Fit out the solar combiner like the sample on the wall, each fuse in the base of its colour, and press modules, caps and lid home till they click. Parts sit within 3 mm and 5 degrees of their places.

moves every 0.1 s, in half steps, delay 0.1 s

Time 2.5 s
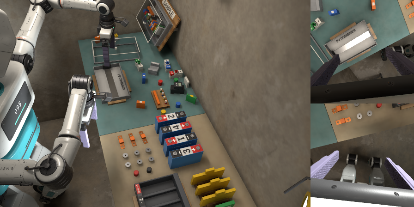C548 R447743423500600500493500400128e439690349 L456732529500600500493500400128e383673546

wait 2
L500500504
L500500511497496499500
L500500517495494498500
L500500523492494496500e489514506
L500502530492492496500e488514507
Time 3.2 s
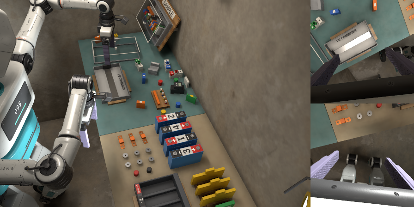C548 R447743423500600500493500400128e439690349 L456732532501600496496496400128e382676547

L500504534490490495500e486522509
L501508536488490496500e489530511
L499512537486490497500e489534511
L499516539485490495500e489536511
L501520538483492496500e493540509
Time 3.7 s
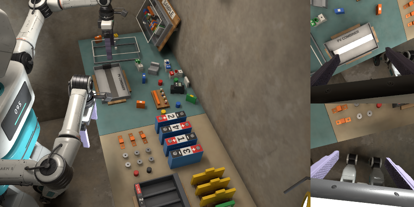C548 R448743423500600500493500400128e439690349 L456735542507598484505483402128e378685550

L504524533482492496500e501544508
L506530528482492496500e505544507
L510534522482494496500e508548505
L514536516482498496500e518548502
L520538508482500496500e525546499
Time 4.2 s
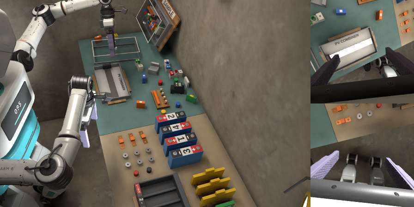C548 R447743423500600500493500400128e439690349 L458743549512593466509465407128e380697552

Re498500501 L526538501482502496500e533544496
Re499498498 L532534494483504496500e540536494
L537526486486508497500e548530491
L540522481489510498500e548522486
L543514478490510497500e552512485
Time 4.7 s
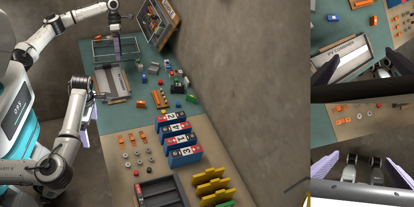C548 R448743423500600500493500400128e439690349 L467752547512586451503450414128e392707549

L543506478492510496500e556506483
L545500477495510498500e556500479
L547496478499510498500e556488477
L547492478506510500500e555482475
L550490479513508501500e558480472
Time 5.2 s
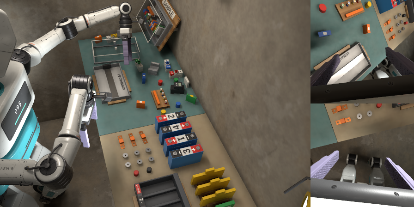C548 R448743423500600500493500400128e439690349 L480751541508585447494448415128e408706543

L551490483519504506500e560476467
Re500500500 L553492487527500509500e562470460
L552490491534496511500e560468456
L550484496538494509500e550466456
L546480502539492507500e542468459
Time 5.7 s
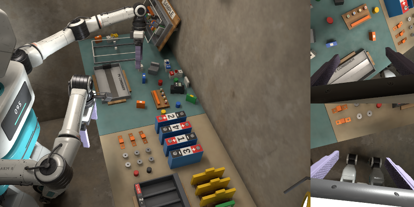C548 R448743423500600500493500400128e439690349 L494748537500596471498472404128e424697531

L540478504536492504500e535470463
L532478505530492501500
L526480505523494500500
L518484504517496500500
L512488504513496500500
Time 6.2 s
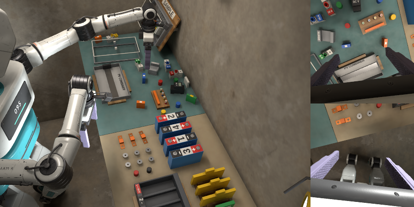C548 R447743423500600500493500400128e439690349 L502743538499600497504498400128e431691523

L507494502
hold
hold
hold
R491498469500504500500e494482466 L495508493500500500462
R483494436500508500500e488476432 L491518486
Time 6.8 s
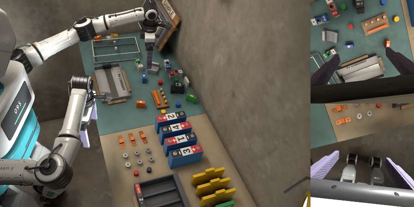C548 R447743422500600500492500400128e439688346 L503742539500600500505500400128e431692523

R477490415500512500500e482486413 L486526480
R474490401500514500500 L485532476
R470490390500514500500 L481542471
R466490380499514503500 L479548465
R463490373499516503500 L477550462
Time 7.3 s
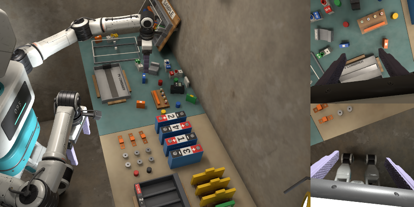C548 R440740395501600501480501402128e430687318 L499751532500600501505501400090e424698531

R464488368498518501500 L477552462
R463488366498518501500e405506388 L475554462
R464488368499518503500 L475554462e475516518
R464488370499516503500 L476550464e480512514
R467488376498516501500 L477546466e485514510
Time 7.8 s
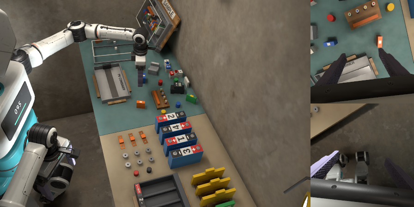C548 R430737360501600501464501407128e402691288 L492766521500600501505501400090e418704537

R467490384496516501500 L481540473e488510509
R472492395497514503500 L485532478
R477492408499512503500 L490522485
R481492426498510501500 L494514489
R488496457 L496510495
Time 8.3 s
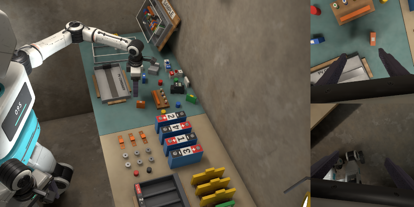C548 R422735331500600501452501412128e375697278 L488775515500600500505500400090e416706538

R497498486 L499504498
hold
hold
hold
B500500504
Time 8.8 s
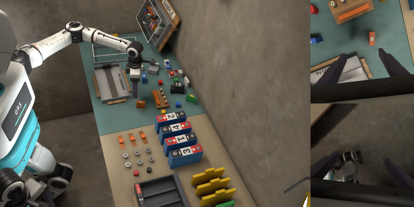C548 R421734328500600500451500413128e374697278 L487776515500600500505500400090e416706538

B501500511
R500500500 B502500520
L499500503 B502500528
B503500536
B503500543
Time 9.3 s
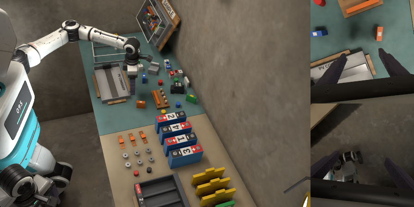C548 R428734333500600500458500409128e387697280 L481776524500600500512500401090e406706543

R503500501 B504500549
B505500556
L498500501 B505500562
B505501566
B505501570
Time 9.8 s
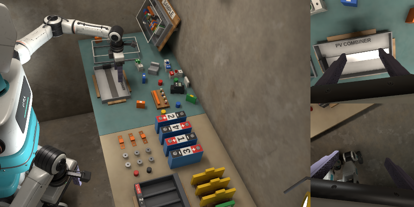C548 R446734350500600500478500403128e419697290 L457776548500600500533500406090e379706551

B506500574
R501500502 B506500578
L500500500 B506501580
B506501581
B507500581
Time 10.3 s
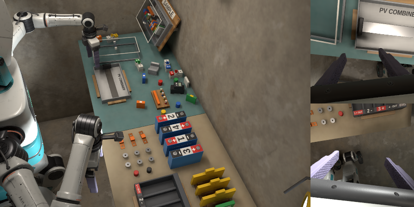C548 R464734380500600500507500400128e456697316 L417776573500600500559500419090e340706553

L500500500 B507500580
B506500579
B506501577
B506501574
B505500570
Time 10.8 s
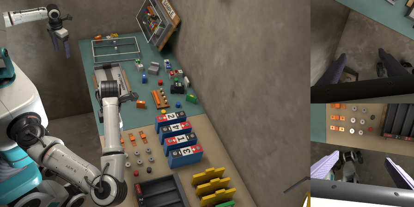C548 R473734415500600500537500407128e485697351 L370776585500600500581500441090e304706542

B505500566
B505500561
R500500500 B505500556
L502500499500500500500 B504500549
R501500497 L502500499 B503501542
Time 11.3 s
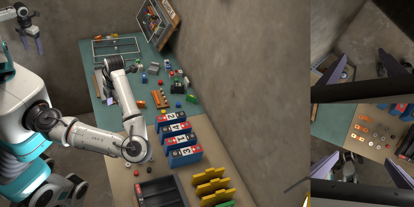C548 R473734444500600500558500419128e499697382 L332776583500600500593500462090e279706528

B502501535
B502500527
B502500519
L503498501 B501500511
R499500498 L503500501
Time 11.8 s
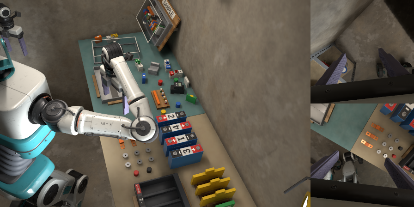C548 R470734456500600500567500425128e502697396 L315776580500600500596500472090e269706520

B502500495
B504500485
B506500477
R502500499 L503500501 B509499469
B511499461
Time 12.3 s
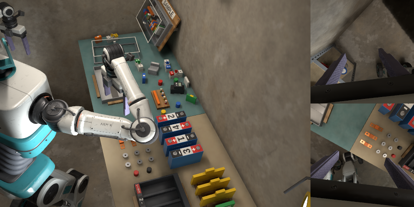C548 R472734453500600500563500422128e501697389 L324776584500600500595500468090e278706529

B513499453
B515500446
L500500500 B517500440
R500500500 L503500501 B518499435
B519498430
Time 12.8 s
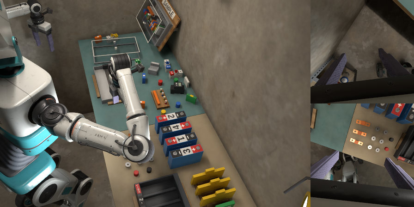C548 R480734438500600500546500411128e495697368 L362776597500600500586500449090e307706553

B520498426
R499500498 B521499423
B522499421
B523498420
B523498420
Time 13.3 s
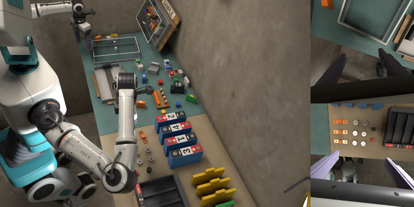C548 R486734413500600500518500402128e479697342 L419776600500600500568500426090e355706574

B522498421
R500500500 B521499423
B520499426
B519499429
B518498433
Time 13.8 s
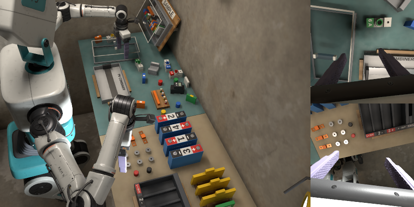C548 R484734388500600500488500401128e457697322 L476776586500600500543500410090e406706581

B517499439
B516499445
L498500501 B514500452
B511500459
L498500501 B509500467
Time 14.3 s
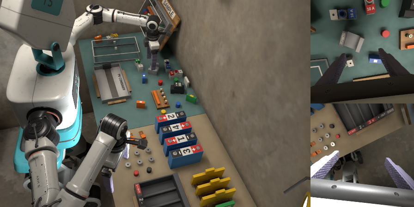C548 R479734371500600500467500406128e439697313 L513776566499600500522500403090e441706577

R501500502 B507499475
B505500484
L499500503 B502500492
hold
hold
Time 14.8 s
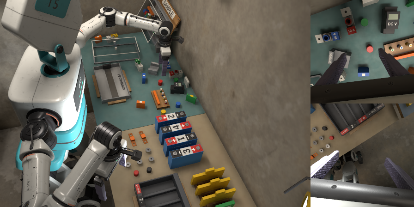C548 R476734366500600500460500408128e434697311 L523776559500600500516500401090e450706574

hold
hold
L514504514
L528508530
L542514555
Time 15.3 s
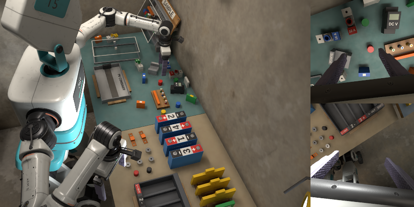C548 R476734366500600500461500408128e434697311 L525776561500600500516500401090e452707573

L547518581500498500500
L535520594
L519518596502498499500
L505512575
L498506546
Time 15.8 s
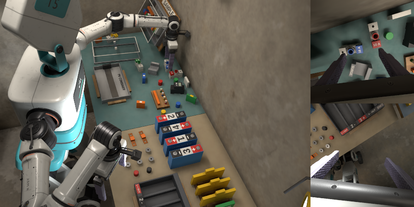C548 R476734366500600500461500408128e434697311 L533781584499600499517499402090e461709566

L498504522
hold
hold
hold
L501524502
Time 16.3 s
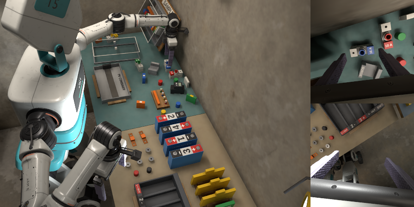C548 R476734366500600500460500408128e434697311 L533782587500600500517500402090e461709566

L501548502
L500554500
L500544500
L500530500
L500516500499500498477
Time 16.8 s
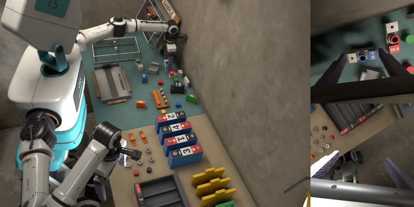C548 R476734366500600500461500408128e434697311 L533793587499600500517500401090e463714564

L500506500
hold
hold
hold
hold
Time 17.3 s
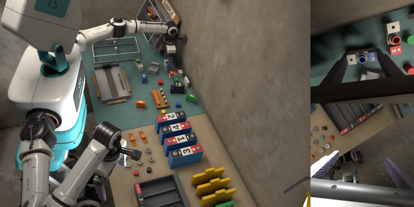C548 R476734366500600500461500408128e434697311 L533794587500600500517500402075e462715564

L500498500
L500486500
L497472499e489480511
L482454496500508500500
L461444493500518500500
L434452488500530500500
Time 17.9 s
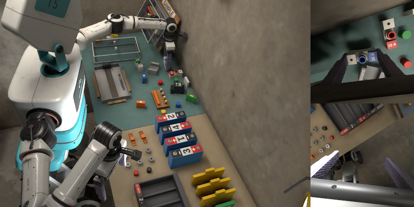C548 R476734366500600500461500408128e434697311 L527784586501600501508501400075e455710571

L410468482499540503500
L399480480499548503500
L394488478498550501500
L392492478498550501500
L394494478499550503500
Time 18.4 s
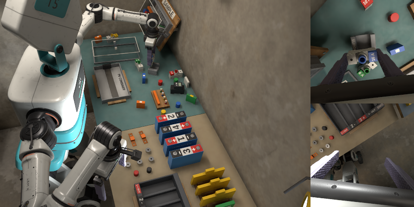C548 R476734366500600500461500408128e434697311 L502779582501600501468501405075e426705583

L394498478499550503500
L394500480499550503500
L392502480499550503500e403480498
L392502478499550503500e400484488
L394504478498550501500
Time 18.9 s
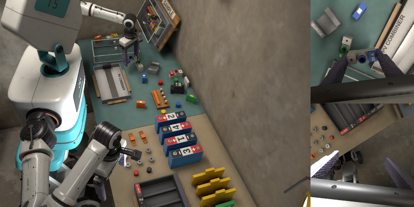C548 R476734366500600500461500408128e434697311 L472779576501600501428501431075e398700583

L394506480499550503500
L399508482499548503500
L408514483499542503500e418480464
L433526487500530500500e446488471
L460536491500520500500e473492484
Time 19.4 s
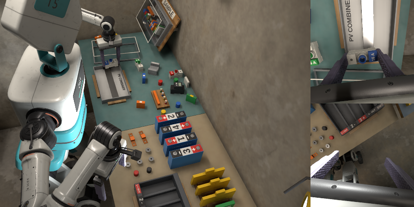C548 R476734366500600500461500408128e434697311 L447783571501600500406501465075e375694575

L482534498
L496522501
L500510500
hold
L500500500
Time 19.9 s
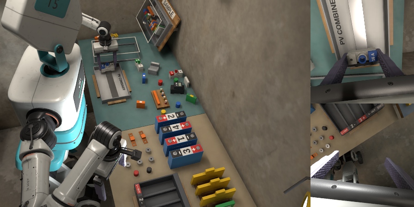C548 R476734366500600500461500408128e434697311 L445789571500600500405500469075e375693575

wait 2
L498502505
L497504510
L499510509
L500514504
L498518501
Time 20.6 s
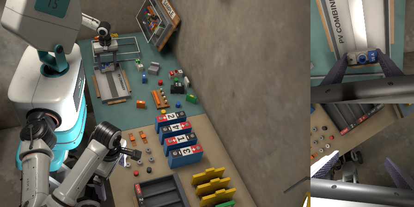C548 R476734366500600500461500408128e434697311 L444790572500600500405500469075e375693575

L498524501
L498530501
L499530503
L499530503
L499528503
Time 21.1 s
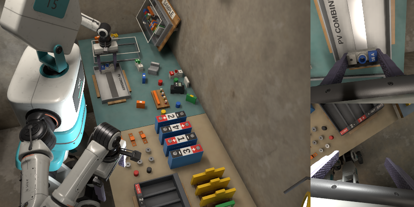C548 R476735365500600500461500408128e434697311 L444792572500600500405500469076e377693575

L499514503
L498500501
L498498501e492506496
L500496500
hold
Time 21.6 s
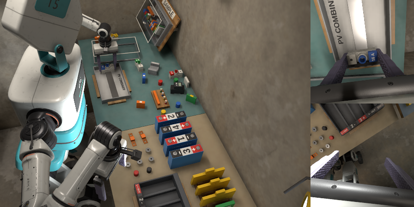C548 R476734366500600500460500408128e434697311 L444792572500600500405500469075e376694575

hold
L501496502500500500510
hold
hold
hold
L499498498
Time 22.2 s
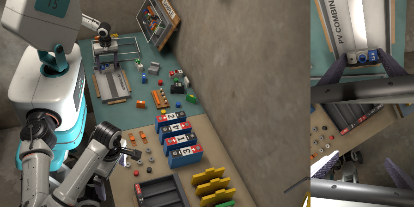C548 R476734366500600500461500408128e434697311 L444791572500600500405500469085e375694575

L499488498
L502472499
L511454500
L527444498500500500512
L555456499
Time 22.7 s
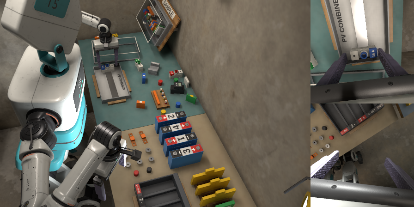C548 R476734366500600500461500408128e434697311 L447782572500600500405500469085e375693575

L580474498
L599490497500502500500
L607500496
L607504496
L607504496
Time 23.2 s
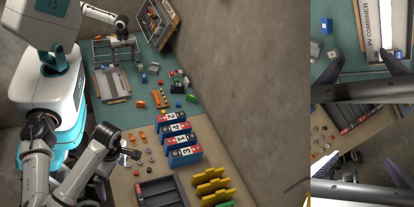C548 R476734366500600500461500408128e434697311 L474779571500600500405500470097e401699584

L607504496500502500500
L607506496
L607506496
L607504496501502497500e601514484
L608504498
